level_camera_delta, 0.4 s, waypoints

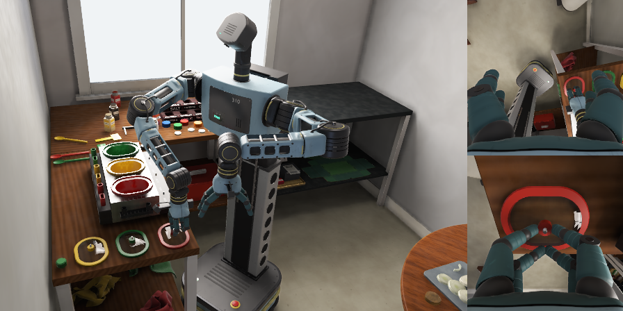R -142 984 1162, 0 100 0, -38 0 92, 16, tips 19 -16 130, 19 16 130, -19 6 127, -19 -5 127. L 22 761 998, 0 100 0, -99 0 -14, 112, tips 19 76 126, 19 -75 126, -19 -75 126, -19 75 126. Base. Camera 1013, 3 49 87, 100 -6 0

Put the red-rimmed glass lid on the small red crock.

R500479500500500500485t500512495i500480492m500492497r500509497 L500500500500500500500i500500500m500500499r500500500 B500500500
